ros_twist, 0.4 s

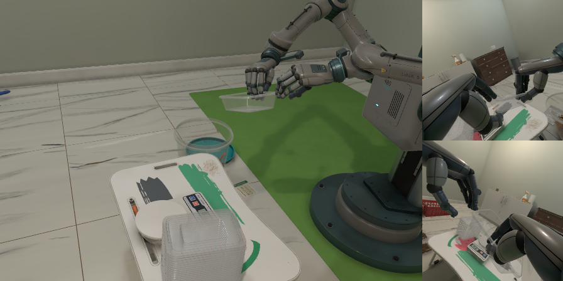R 571 -18 570, 11 50 -86, 75 52 40, 0, tips 16 44 121, 21 58 122, 4 51 122, -12 51 119, -28 53 107. L 528 64 621, 39 -34 -86, -92 -2 -40, 33, tips 15 -23 122, 21 -70 123, 5 -73 123, -12 -72 120, -27 -74 107. Camera 902 923 1002, -16 -84 -52, -99 15 6

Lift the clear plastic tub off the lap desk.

right_twist: {linear: {x: -0.002, y: 0.012, z: -0.001}, angular: {x: -0.21, y: -0.07, z: 0.04}}
right_gripper: {position: 0.000}
right_thumb: {thumb_x: -0.003, thumb_y: 0.001, thumb_z: 0.002}
right_index: {index_x: 0.000, index_y: 0.000, index_z: 0.000}
right_middle: {middle_x: 0.002, middle_y: 0.004, middle_z: 0.001}
right_ring: {ring_x: 0.000, ring_y: 0.000, ring_z: 0.000}
right_little: {little_x: 0.000, little_y: 0.000, little_z: 0.000}
left_twist: {linear: {x: -0.010, y: 0.014, z: 0.011}, angular: {x: 0.00, y: 0.00, z: 0.00}}
left_gripper: {position: 0.034}
left_thumb: {thumb_x: 0.000, thumb_y: 0.000, thumb_z: 0.000}
left_index: {index_x: 0.002, index_y: -0.010, index_z: 0.002}
left_middle: {middle_x: -0.003, middle_y: 0.007, middle_z: -0.003}
left_ring: {ring_x: 0.000, ring_y: 0.000, ring_z: 0.000}
left_little: {little_x: 0.000, little_y: 0.000, little_z: 0.000}
